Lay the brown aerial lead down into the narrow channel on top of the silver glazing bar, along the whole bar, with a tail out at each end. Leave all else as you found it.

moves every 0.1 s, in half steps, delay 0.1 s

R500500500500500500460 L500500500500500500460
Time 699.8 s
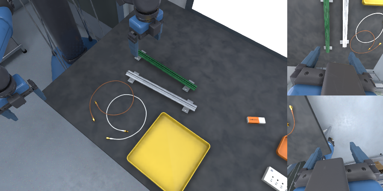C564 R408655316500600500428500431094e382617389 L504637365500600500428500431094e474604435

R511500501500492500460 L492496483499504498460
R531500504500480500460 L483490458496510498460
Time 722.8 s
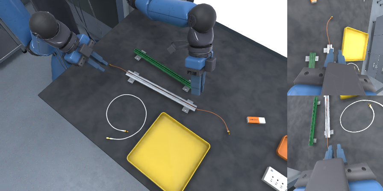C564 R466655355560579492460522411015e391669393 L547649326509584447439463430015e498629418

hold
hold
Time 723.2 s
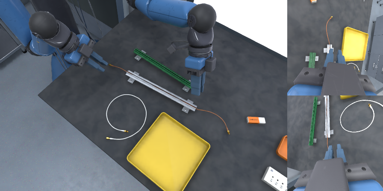C564 R466655355560579492460522411015e391669393 L547649326509584447439463430015e498629418

hold
hold
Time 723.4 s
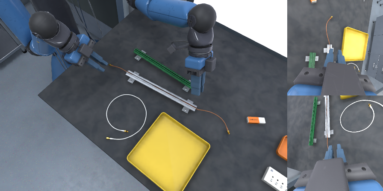C564 R466655355560579492460522411015e391669393 L547649326509584447439463430015e498629418

hold
hold
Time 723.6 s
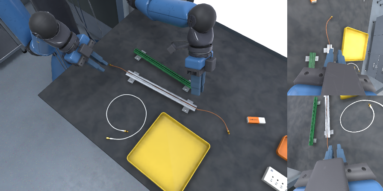C564 R466655355560579492460522411015e391669393 L547649326509584447439463430015e498629418

hold
hold
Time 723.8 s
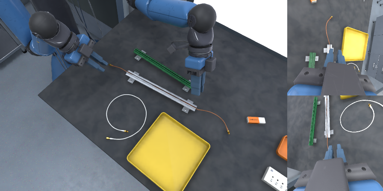C564 R466655355560579492460522411015e391669393 L547649326509584447439463430015e498629418

done
